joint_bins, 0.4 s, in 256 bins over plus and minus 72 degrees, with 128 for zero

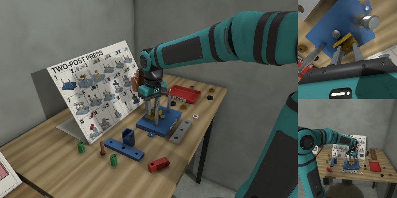R joints 44 -9 123 0 65 -5, 403 -330 44, 0 0 -100, 63 78 0, 33. Camera 245 383 530, 20 -84 -51, -97 -24 1

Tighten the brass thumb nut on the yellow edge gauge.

128 128 128 128 128 72 76
